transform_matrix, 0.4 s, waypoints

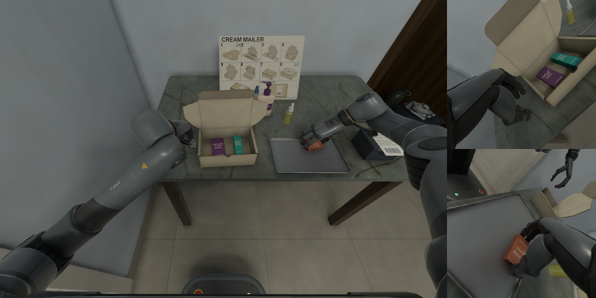R 630 -376 772, 21 5 -98, -21 98 0, 65, tips 17 7 124, 27 88 124, 6 88 125, -16 82 121. L 528 129 869, 6 1 -100, -99 15 -6, 35, tips 17 -21 123, 26 -72 124, 6 -73 125, -15 -73 121. Base. Head 0 50. Camera 127 1 1332, 64 0 -76, 0 -100 0
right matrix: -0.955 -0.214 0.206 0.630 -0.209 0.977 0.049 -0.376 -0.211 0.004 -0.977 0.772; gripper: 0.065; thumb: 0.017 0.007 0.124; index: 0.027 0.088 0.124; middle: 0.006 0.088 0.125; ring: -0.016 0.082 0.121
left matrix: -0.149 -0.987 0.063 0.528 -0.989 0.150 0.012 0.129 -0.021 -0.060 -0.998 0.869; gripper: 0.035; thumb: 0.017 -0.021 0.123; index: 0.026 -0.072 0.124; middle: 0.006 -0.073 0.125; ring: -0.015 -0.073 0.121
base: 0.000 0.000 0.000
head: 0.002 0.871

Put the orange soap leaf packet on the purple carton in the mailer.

right matrix: -0.955 -0.213 0.208 0.628 -0.210 0.977 0.040 -0.377 -0.211 -0.005 -0.977 0.789; gripper: 0.050; thumb: 0.018 0.019 0.124; index: 0.026 0.079 0.125; middle: 0.006 0.082 0.124
left matrix: -0.149 -0.987 0.062 0.529 -0.989 0.150 0.013 0.129 -0.022 -0.060 -0.998 0.868; index: 0.026 -0.072 0.125; middle: 0.006 -0.072 0.124
head: 0.002 0.869
